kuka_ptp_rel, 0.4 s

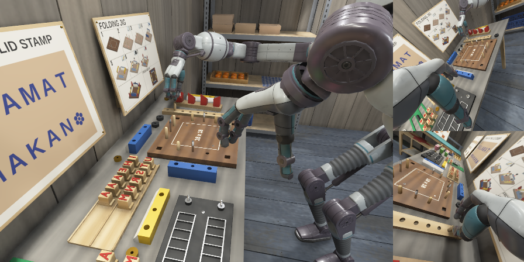R joints 108 58 -63 88 100 -65 -30, 833 -312 96, 5 6 -100, 57 82 8, 19, tips 22 38 153, 34 78 154, 9 78 155. L joints 112 67 -54 102 105 -80 -25, 712 338 212, 0 0 -100, -50 86 0, 119, tips 22 14 152, 30 -130 154, 6 -130 154. Torso joints 288. Camera 893 695 479, -14 -86 -50, -99 15 1

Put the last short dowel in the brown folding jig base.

R: PTP_REL {A1 -1.82, A2 -0.03, A3 0.04, A4 -0.03, A5 -0.48, A6 1.42, A7 -0.78}
R: GRIP(19.0)
